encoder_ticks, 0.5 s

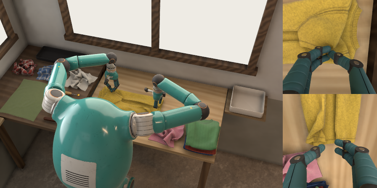R joints 69 67 -51 121 74 -88 67, 437 -206 834, 10 4 -99, 100 0 10, 22, tips 0 -20 145, 12 19 147, -12 19 147. L joints 89 45 -71 84 90 -90 -38, 497 121 805, -21 0 -98, 9 100 -1, 0, tips 0 5 142, 12 -6 145, -12 -6 145. Torso joints 430. Base. Camera -823 -537 2407, 63 21 -75, 30 -95 -2
2836,2809,1464,3428,2887,1046,2808,22,0,-20,145,12,19,147,-12,19,147,3066,2558,1244,3001,3072,1020,1619,0,0,5,142,12,-6,145,-12,-6,145,430,0,0,2048

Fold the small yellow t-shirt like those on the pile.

2836,2809,1464,3428,2887,1046,2808,22,0,-20,145,12,19,147,-12,19,147,3064,2550,1242,2982,3068,1024,1608,1,0,11,144,12,-10,146,-12,-10,146,430,0,0,2048
